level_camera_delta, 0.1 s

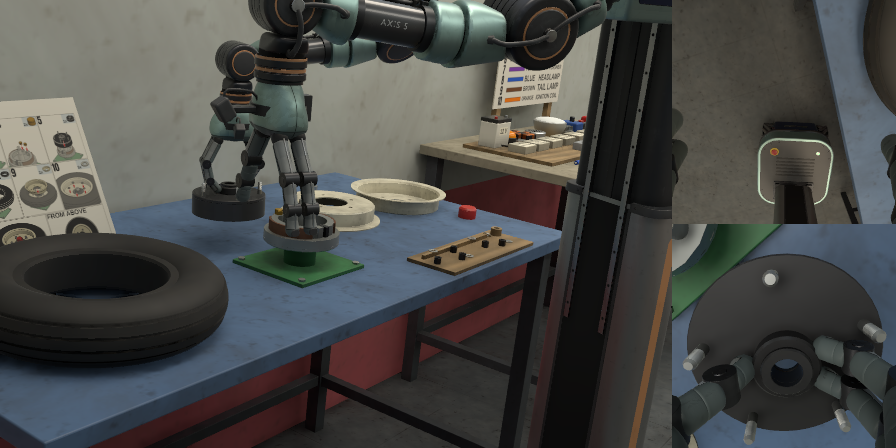R -166 405 1663, 0 100 0, -96 0 -29, 36, tips 0 -27 145, 12 27 146, -12 27 147. L -53 272 1025, 0 100 0, -53 0 85, 126, tips 0 75 145, 12 -74 147, -12 -74 147. Base. Camera 528, 2 27 96, 100 -9 0

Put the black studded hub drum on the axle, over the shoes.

R531451481500474500485t500532485i500474491m500473490 L501500500500500500500 B500500500
